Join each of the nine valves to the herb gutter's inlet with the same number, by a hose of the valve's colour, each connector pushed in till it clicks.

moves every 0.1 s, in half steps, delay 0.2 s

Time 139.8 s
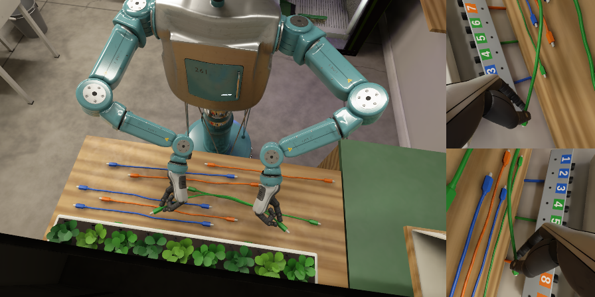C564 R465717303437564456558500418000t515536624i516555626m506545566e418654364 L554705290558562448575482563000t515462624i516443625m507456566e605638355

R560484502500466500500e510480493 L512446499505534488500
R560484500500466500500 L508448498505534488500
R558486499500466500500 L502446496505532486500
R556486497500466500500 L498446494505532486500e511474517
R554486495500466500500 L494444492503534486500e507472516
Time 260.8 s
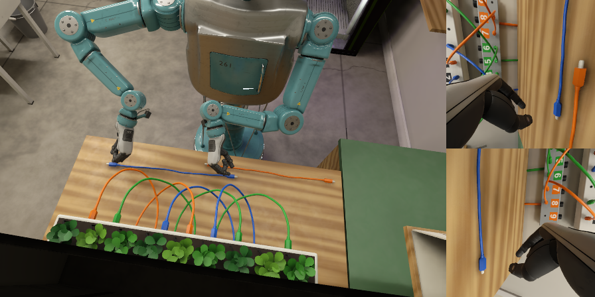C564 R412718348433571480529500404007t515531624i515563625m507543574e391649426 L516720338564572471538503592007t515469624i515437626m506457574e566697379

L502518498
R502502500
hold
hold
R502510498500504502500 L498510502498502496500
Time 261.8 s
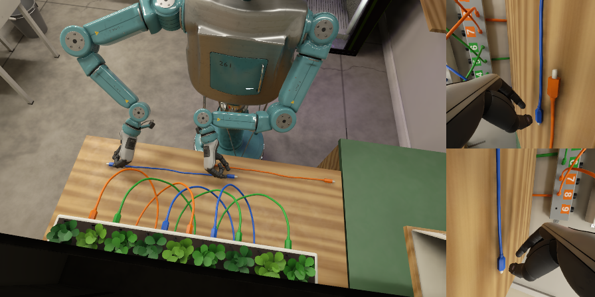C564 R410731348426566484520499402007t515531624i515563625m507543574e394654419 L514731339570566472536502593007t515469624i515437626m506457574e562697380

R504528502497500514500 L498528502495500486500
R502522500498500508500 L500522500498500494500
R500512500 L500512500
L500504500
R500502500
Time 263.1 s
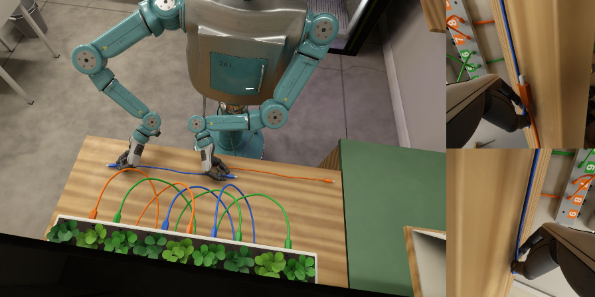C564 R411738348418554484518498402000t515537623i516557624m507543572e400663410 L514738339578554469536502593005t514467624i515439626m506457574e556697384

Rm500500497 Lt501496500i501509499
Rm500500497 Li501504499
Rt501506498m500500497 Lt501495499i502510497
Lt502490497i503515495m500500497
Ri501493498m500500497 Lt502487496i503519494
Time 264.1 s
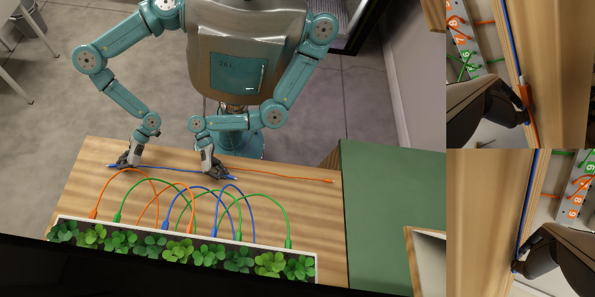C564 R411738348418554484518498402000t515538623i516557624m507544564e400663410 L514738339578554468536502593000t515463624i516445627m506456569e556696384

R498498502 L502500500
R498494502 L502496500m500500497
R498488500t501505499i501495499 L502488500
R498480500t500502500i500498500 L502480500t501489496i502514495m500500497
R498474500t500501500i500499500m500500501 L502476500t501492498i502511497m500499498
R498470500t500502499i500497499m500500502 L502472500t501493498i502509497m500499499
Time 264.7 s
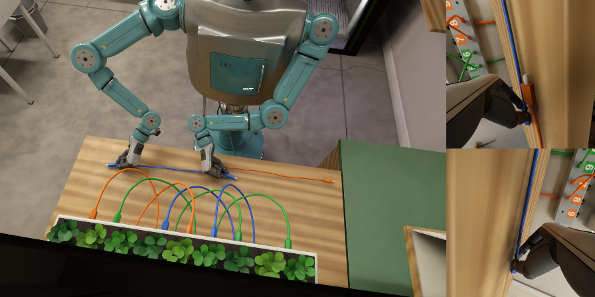C564 R411737348418555484518499402000t515538623i516557624m507545563e400663411 L514737339578555469536502593000t515463625i516446626m506456565e556696383

R498468498t500504499i501495499 L502468500i502510497m500499501
R498474498t500505499i501494498m500500501 L502474500t501491497i502511496
R498486500t500506499i501493498m500500499 L502486500t500493498i501510497
Rt500507498i501492497 Lt500492498i501511497
Rt500508497i501491497 Lt500490497i501512496
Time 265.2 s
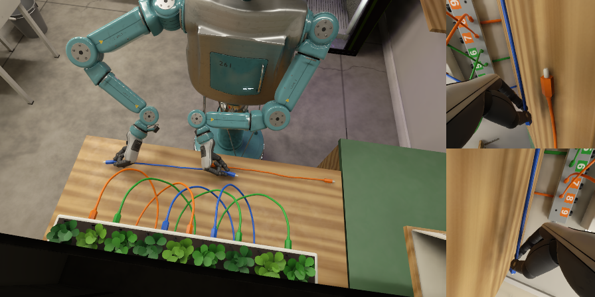C564 R411730348418555484518499402000t516538623i516557625m507545564e397659413 L514730339578555469536502593000t516464625i517445626m506455565e557695381

Rt501508497 Lt501489497i502513496m500500499
Lt501488496i502514495
Lt501486495i503516494m500500498 B500504500
B500515500
B500531500
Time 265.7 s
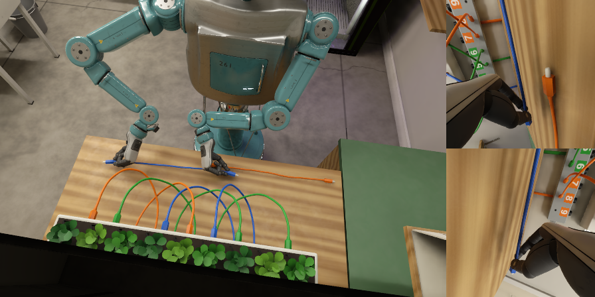C564 R411729348418555484518498402000t516538623i516557625m507544563e397659413 L514729339578555469536502593000t515464625i516446626m506455564e557695381

B500544501
B500552501
B499554500
B499550500
B500539500
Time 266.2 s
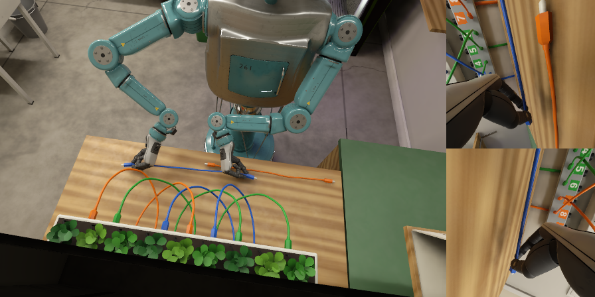C564 R434729345418555484518499402000t516538623i516557625m507544563e421659410 L538730336578555469536502593000t516463624i518446626m506455563e581695378

B500524500
hold
hold
hold
hold
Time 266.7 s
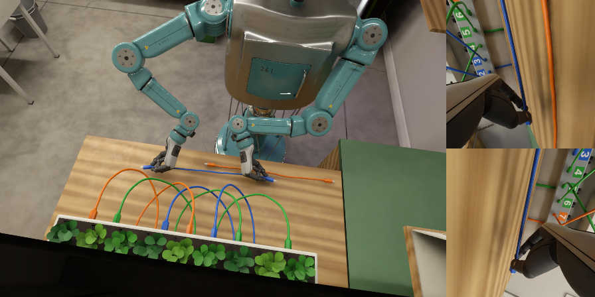C564 R446729343418555484518499402000t516538623i516557625m507544563e433659408 L550730335578555469536502593000t516463624i518446626m506455563e593695376

hold
hold
hold
R512488501504498496500 L506492496502504504500
R528472504508498492500 L515482491504510508500
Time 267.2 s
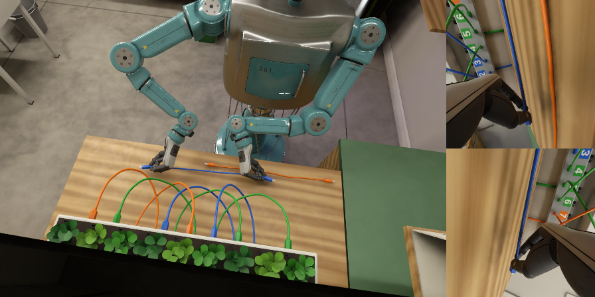C564 R445729343418555484518498402000t516538623i516557625m507544563e432659409 L549730335578555469536502593000t516463624i518446626m506455563e592695377

R546456503511494489500t500507498i501493498 L529472484509518511500t500488496i501514495
R562448498513488489500t500503499i501496499 L541468482509526511500t500492498i500510497
R576446491514480493500t500502500i500497499m499500501 L549468479507530510500m500500501
R585448485512474497500e512480465 L553474481504532506500t501491497i502511496
R589450479512470501500m500500502e519478453 L553478481502532502500t501489497i502512496
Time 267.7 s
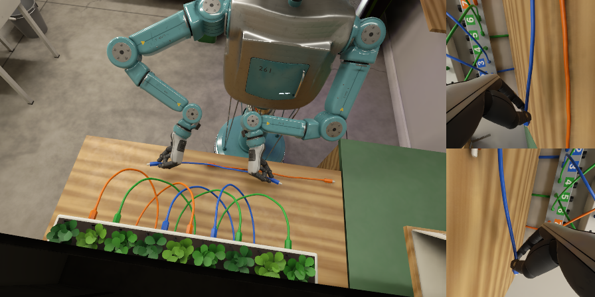C564 R456720344423562484525505403000t515538623i516557625m507544563e431655409 L555724331568562461550500587000t515464625i516446626m506455563e604695372

R591452475512466505500t500504499m500500502e523478449 L553480483500532500500t501490497i502511496
R591452475510464505500e529480448 L549480483500534500500t500492498i501509497
R591452477508464506500e527476450 L543482483500536500500m500500501
R589452479508464508500 L533482484500536500500m500500502
R587450481508466508500 L523484487500536500500
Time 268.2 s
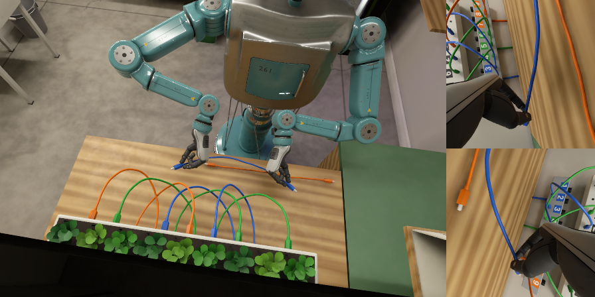C564 R483706337429562466554517418000t515537624i516557625m506544565e438649395 L569718326550564442576500565000t515464625i516446626m506455564e636690367

R587450483509466510500 L511484489500536500500
R587448483509466510500e545460449 L501486490500534500500
R587446485509466511500 L493486490500532500500
R585446485509466511500 L488488493500532500500
R585446487509466511500 L482488493500534500500e528464492
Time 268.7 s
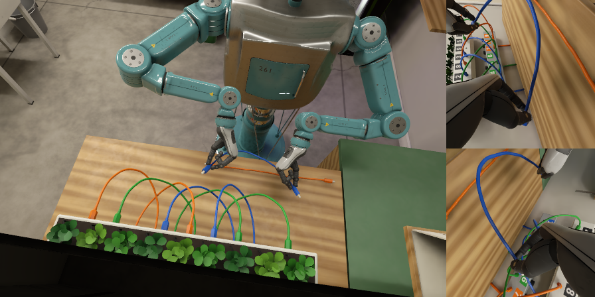C564 R504694332436560451573527438000t515537624i516557625m506544566e446642384 L571714322531564430591500541000t515464625i516446626m506455566e649683367

R585444489507464514500t501505499i501495499 L477488491502534502500
R585444489507464514500t501506498i501494498m500500499 L475488489502532502500i502510497
R585444485507466512500t501507498i501493498m500500498 L475490487500530500500i502509497
R583444477507466512500t501509497i501491497e561456476 L475490481500528500500
R576446465507468512500t501510497i502490497e561458480 L474490471500528500500i501509497
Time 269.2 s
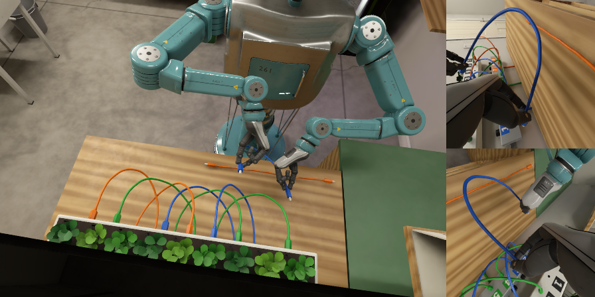C564 R527679328447557437585541465000t515538624i516557625m506544565e460631374 L565711320509564424599500512000t515464625i516446626m506455566e656675365

R557458444507474510500m500501499e549474485 L471492452500528500500m500501500
R535470424504482508500e539488488 L470490430500526500500i501510497
R511484411500490504500t501511496i501490496e529504488 L473492413500516500500
R496496404500494500500e523512489 L480498403500508500500t501490497i502511496
R488500401 L486500401t501488496i502512496m500499499
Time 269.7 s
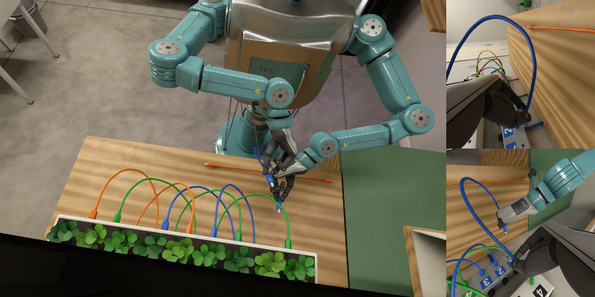C564 R542668314457556429586550487000t516538624i517556625m506545563e474622369 L557708307491564424599500488000t515465625i516446626m506456566e654666360

R486500403 L486498401t501487496i502513496m500499498
R485500411498500500500 L487500411t501486496i502514495
R487504423 L489500423t502485495i503515494m500500498
R488506439 L492502440t501484495
R491506456 L495500456t501482495i502515495
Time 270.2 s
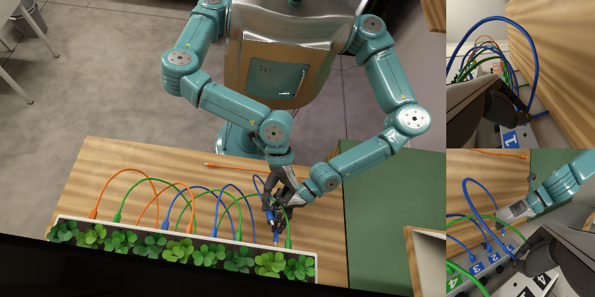C564 R540668289458556429586550489000t515538624i516556625m506545563e481626365 L553709282490564424599500486000t515466625i517448626m506455564e641655351

R495502478 L497500476t501484495i501513495
Rt501507498i501493498 L499498490t500488497i501510497
R500500500t501504499i501496499 Lt501489497i502508497m500500501
Rm500499501 Lm500500502
Rm500499502
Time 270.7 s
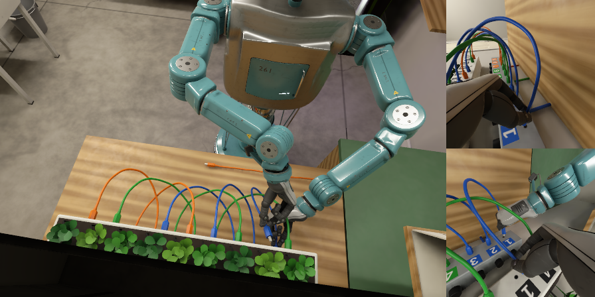C564 R538669281458556428586550489000t515538624i516556625m506545563e486629364 L552708274490564424599500486000t515466625i517448626m506455563e631647347

Rt500505499 Lm500500502
R500500500
hold
hold
hold
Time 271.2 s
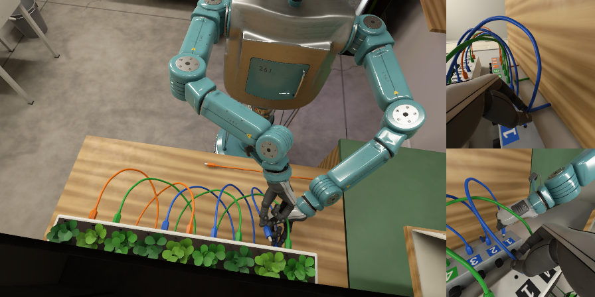C564 R538669281458556428586550488000t515538624i516557625m507544565e486629364 L552709274490564424599500486000t515466626i517448626m506455565e631647347

R498500496510506499500
R497500490520512497500
R497500488526516496500
R497502490524514497500t500505498i500494498m500500501
R497500490516508497500
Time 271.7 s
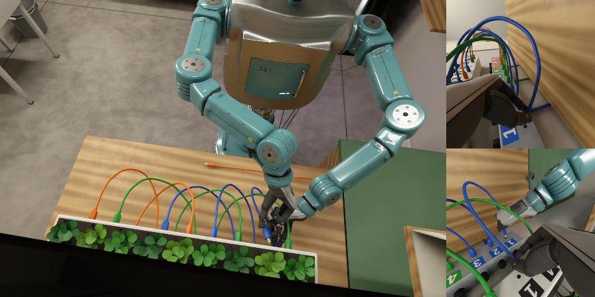C564 R538669280455563436586550488000t515538624i516557625m507544565e490629363 L552709274490564424599500487000t515466626i517448626m506455566e631647347

R497500490506504500500i500495499
R499500488
R499500488
Ri501495498
hold
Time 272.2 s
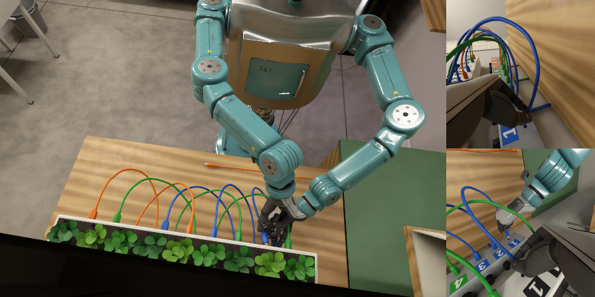C564 R537670278453569445586550488000t515537624i516556626m507544566e500629363 L552709274490564424599500487000t515466626i517448626m506455566e631647347

hold
hold
hold
hold
hold
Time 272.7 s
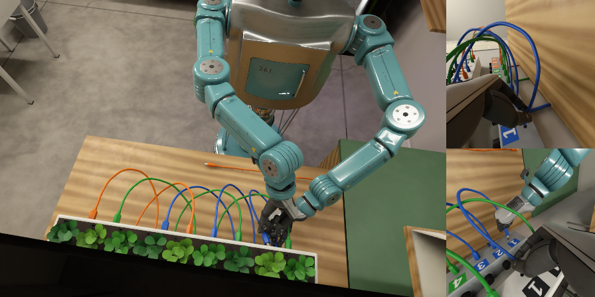C564 R537670277453569445586550488000t515538624i516557625m507544566e501630363 L552709274490564424599500486000t515466626i517448626m506455566e631647347

L492506496500492500500
L487510491500484500500
L495508486500484500500t501487497i501509497
L499500486t501488497
L499500488
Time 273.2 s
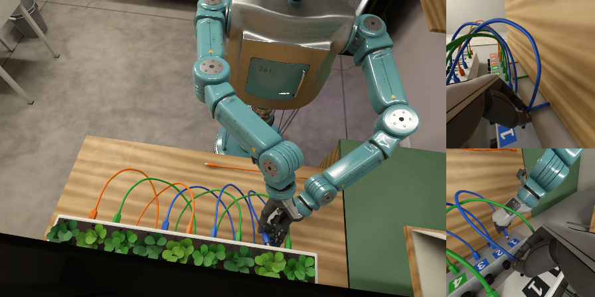C564 R537670277453569445586550488000t515538624i516557625m507544566e501630363 L550710273495564423600500493000t515466626i517448626m506455566e631653348

L497500490
R500498498 L498498492
R500496496 L500494494t501487497
R502494496494496500500 L500492494t501486496i501510496
R506494496488492501500 L500492492t501485496i501511496m500500499
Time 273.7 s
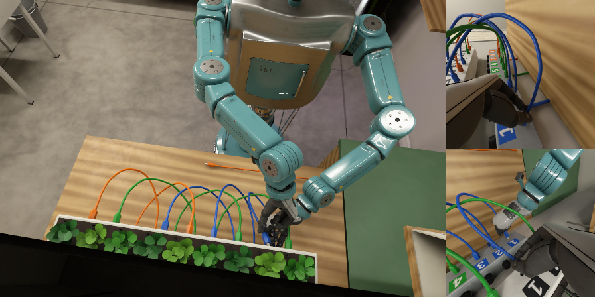C564 R537669277453569445586550488000t515538624i516557625m507544566e502630363 L550710271497564423600500495000t515466626i518449626m506455566e628653348

R502496496484490501500 L499494490t501483495i502513495m500500498
R500500498482490503500e460494502 Lt501481495i502514495
R498504498482490503500 L500500492t501480494i502515494m500500498
R498504498484490501500 L500500492
R498504500
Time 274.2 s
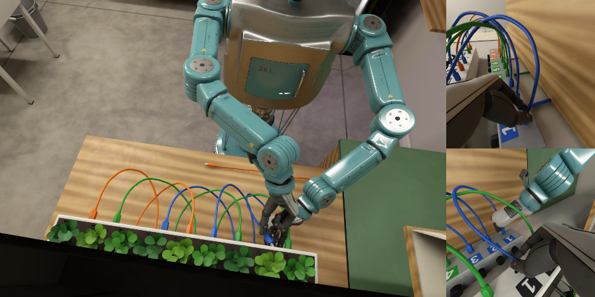C564 R538668276456560434586550488000t515538624i516557625m507544566e495629363 L550709270497564423600500495000t516467626i519450625m506455564e627652348

R498502500498498500500
L502498494
hold
hold
hold
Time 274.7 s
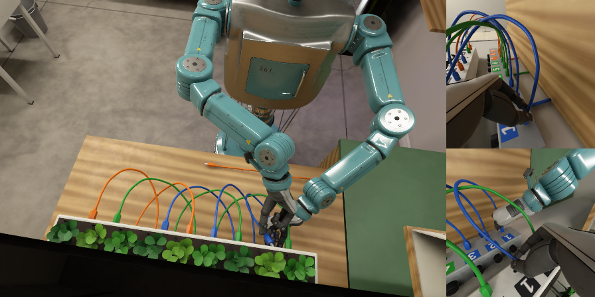C564 R537668276458556429586550488000t515538624i516557625m507544566e490629363 L550709270497564423600500495000t517466626i520449626m506455563e627652347

R500502496
R498502494
hold
hold
hold
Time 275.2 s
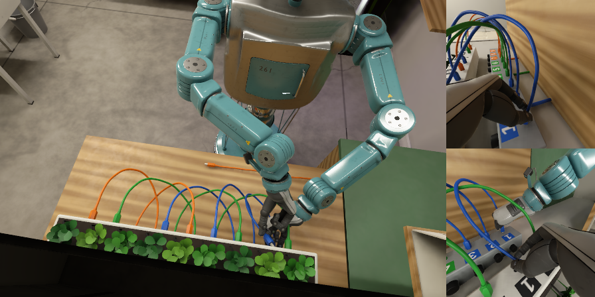C564 R537668276458556429586550488000t515538624i516557625m507544566e490629363 L550709270497564423600500495000t517466626i520449626m506455563e627652347

R502502508
R503502516
R503502520
R503502520
R501502512500500500500
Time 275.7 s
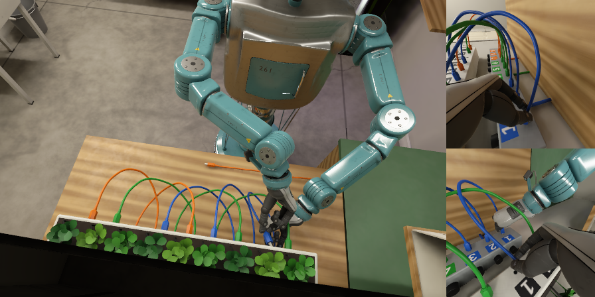C564 R538668278458556429586550488000t515538624i516557625m507544566e489629363 L550709270497564423600500495000t517466626i520449626m506455563e627652347

hold
hold
hold
L501498490t500477492i500520491
L503498484t501476492i501521491
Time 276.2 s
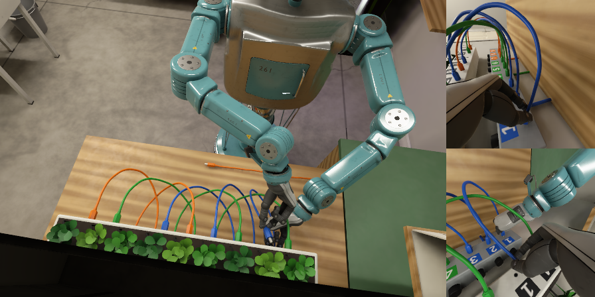C564 R538668280458556429586550488000t515538624i516557625m507544566e487628364 L550709270497564423600500495000t517466626i520449626m506455563e627652347

L503498478t501476491
L502496472
L504496470
L506498472498500500500
hold
